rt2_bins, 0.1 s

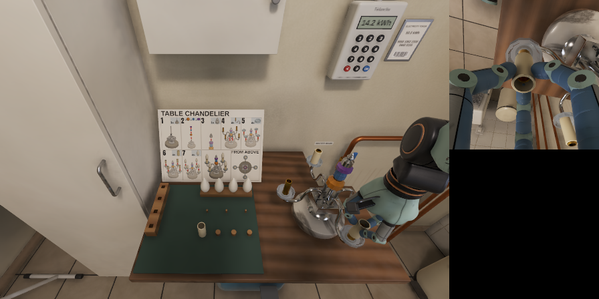R 281 -119 204, 2 -1 -100, 97 -26 2, 20, tips 0 -18 146, 15 9 146, -16 8 146. Base. Head 0 41. Camera 60 210 636, 75 0 -66, 0 -100 0

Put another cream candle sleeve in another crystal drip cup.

0 128 128 126 128 128 128 246 128 124 130 133 130 130 122 130 131 128 128 128 128 128
